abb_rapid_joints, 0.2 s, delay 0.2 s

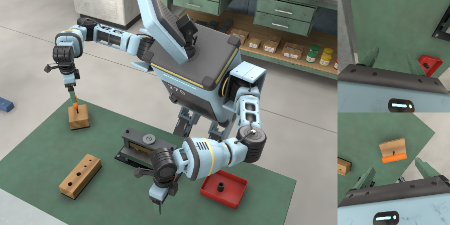R joints 146 79 -105 115 100 -100 74, 410 -423 192, -1 -1 -100, -62 -79 1, 110. L joints 126 34 -89 71 -85 98 -44, 615 256 185, 0 0 -100, -99 -17 0, 78. Torso joints 394. Base. Camera 1128 655 1212, -58 -43 -69, -60 80 0
T_ROB_R: MoveAbsJ [146.4,79.2,-104.7,114.7,100.3,-100.5,73.9], vmax, fine, tool0;
T_ROB_R: g_MoveTo 110.0;
T_ROB_L: MoveAbsJ [126.2,34.4,-88.7,70.8,-85.2,98.0,-43.5], vmax, fine, tool0;
T_ROB_L: g_MoveTo 77.9;
Set_torso [393.8];
Set_base [0.0,0.0,0.0];

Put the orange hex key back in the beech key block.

Stop;
